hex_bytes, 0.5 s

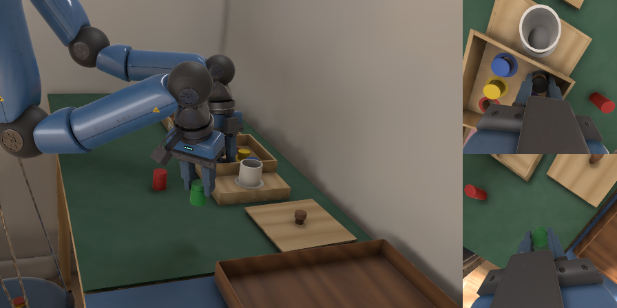R -13 452 891, 13 95 28, 91 -1 -42, 31. L 38 523 1161, 15 97 -19, -79 1 -61, 31. Base. Camera 563, 4 39 92, 99 -11 0

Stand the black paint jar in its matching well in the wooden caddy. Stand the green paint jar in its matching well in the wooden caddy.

800800800800800800B4B8087FE7EE800800800827800800800
